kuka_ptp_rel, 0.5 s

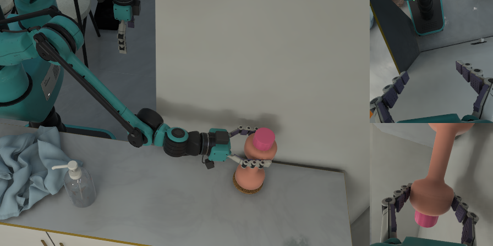R joints 20 59 131 76 30 -78, 893 -365 196, 98 16 -12, -16 99 0, 90. L joints -27 7 111 0 90 27, 430 -29 237, 0 0 -100, 0 100 0, 116. Torso joints 249. Camera 691 -1017 1156, -3 59 -81, 99 12 5

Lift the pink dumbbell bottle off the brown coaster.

R: PTP_REL {A1 0.00, A2 -2.04, A3 -1.72, A4 -0.01, A5 0.00, A6 0.01}
R: GRIP(78.8)
